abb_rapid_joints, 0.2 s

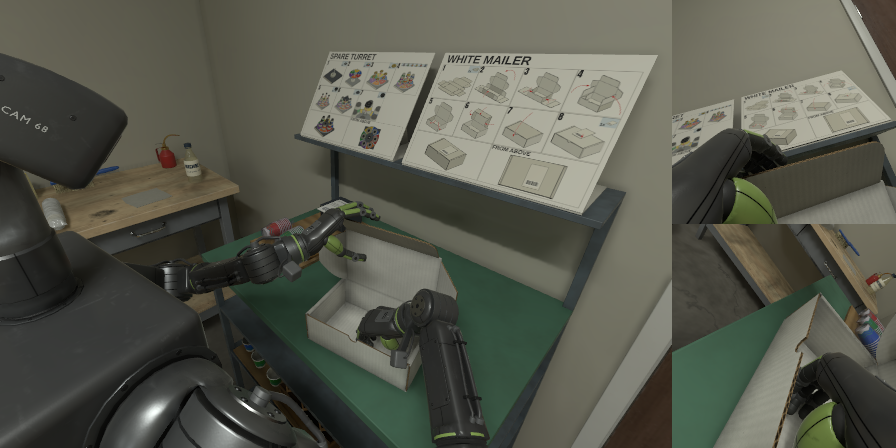R joints 33 37 -31 101 77 -80 -58, 462 -148 897, 16 4 -99, -2 100 3, 50, tips 8 2 125, 20 66 124, 4 68 126, -12 69 121, -21 38 55. L joints 46 19 -60 118 -26 -51 81, 523 -79 1141, 70 -58 -43, -52 0 -85, 73, tips 15 -2 125, 21 -91 125, 3 -91 126, -12 -92 121, -28 -92 108. Torso joints 457. Base. Camera -3 -370 1501, 72 50 -48, 57 -82 -1
T_ROB_R: MoveAbsJ [33.0,37.2,-31.3,101.4,76.8,-79.8,-58.2], vmax, fine, tool0;
T_ROB_R: g_MoveTo 50.3;
T_ROB_R: Set_thumb [7.8,1.6,124.6];
T_ROB_R: Set_index [19.9,65.9,124.3];
T_ROB_R: Set_middle [4.4,67.8,125.8];
T_ROB_R: Set_ring [-12.3,69.4,121.2];
T_ROB_R: Set_little [-21.0,37.5,54.7];
T_ROB_L: MoveAbsJ [45.8,18.7,-60.1,118.3,-25.8,-51.3,80.8], vmax, fine, tool0;
T_ROB_L: g_MoveTo 73.5;
T_ROB_L: Set_thumb [15.2,-2.5,124.6];
T_ROB_L: Set_index [20.9,-91.1,125.1];
T_ROB_L: Set_middle [3.4,-90.8,125.7];
T_ROB_L: Set_ring [-12.4,-92.4,121.3];
T_ROB_L: Set_little [-27.6,-92.2,108.1];
Set_torso [456.9];
Set_base [0.0,0.0,0.0];

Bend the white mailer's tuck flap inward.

T_ROB_R: MoveAbsJ [32.0,37.0,-31.7,99.6,76.4,-79.1,-59.8], vmax, fine, tool0;
T_ROB_R: g_MoveTo 47.3;
T_ROB_R: Set_thumb [10.2,5.6,125.3];
T_ROB_R: Set_index [19.9,67.9,125.4];
T_ROB_R: Set_middle [4.4,67.8,125.7];
T_ROB_R: Set_ring [-12.3,69.1,121.3];
T_ROB_R: Set_little [-21.1,37.5,54.7];
T_ROB_L: MoveAbsJ [46.0,18.6,-59.6,120.4,-22.3,-55.3,80.1], vmax, fine, tool0;
T_ROB_L: g_MoveTo 73.8;
T_ROB_L: Set_thumb [15.2,-2.1,124.4];
T_ROB_L: Set_index [20.5,-91.8,124.9];
T_ROB_L: Set_middle [3.5,-91.0,125.7];
T_ROB_L: Set_ring [-12.4,-91.3,121.3];
T_ROB_L: Set_little [-27.3,-93.4,107.6];
